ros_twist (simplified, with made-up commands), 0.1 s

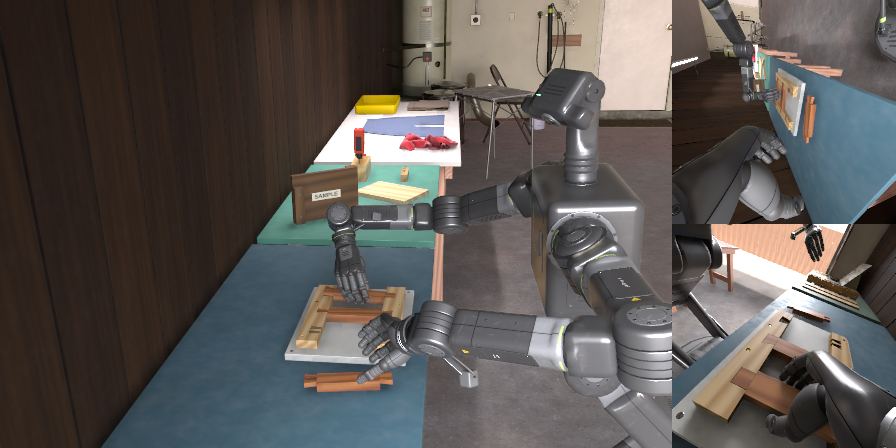R 478 -293 44, -33 1 -94, -2 100 1, 50, tips 16 14 125, 21 79 126, 4 79 126, -13 78 122, -27 80 109. L 403 313 192, 74 -8 -67, 11 99 0, 62, tips 15 -8 125, 21 -85 125, 4 -86 126, -12 -85 122, -28 -87 109. Base. Camera 275 1369 842, 15 -93 -34, -99 -15 -4

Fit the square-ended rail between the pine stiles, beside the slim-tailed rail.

right_twist: {linear: {x: 0.078, y: -0.003, z: 0.009}, angular: {x: 0.00, y: 0.00, z: 0.00}}
right_gripper: {position: 0.039}
right_thumb: {thumb_x: 0.002, thumb_y: 0.034, thumb_z: 0.000}
right_index: {index_x: 0.000, index_y: -0.050, index_z: 0.000}
right_middle: {middle_x: 0.000, middle_y: -0.052, middle_z: 0.000}
right_ring: {ring_x: 0.000, ring_y: -0.052, ring_z: 0.000}
right_little: {little_x: 0.000, little_y: -0.047, little_z: 0.000}
left_twist: {linear: {x: 0.004, y: 0.003, z: -0.003}, angular: {x: 0.00, y: 0.00, z: 0.00}}
left_gripper: {position: 0.062}
left_thumb: {thumb_x: 0.000, thumb_y: 0.000, thumb_z: 0.000}
left_index: {index_x: 0.000, index_y: 0.000, index_z: 0.000}
left_middle: {middle_x: 0.000, middle_y: 0.000, middle_z: 0.000}
left_ring: {ring_x: 0.000, ring_y: 0.000, ring_z: 0.000}
left_little: {little_x: 0.000, little_y: 0.000, little_z: 0.000}
cmd_vel: {linear: {x: 0.000, y: 0.000}, angular: {z: 0.00}}
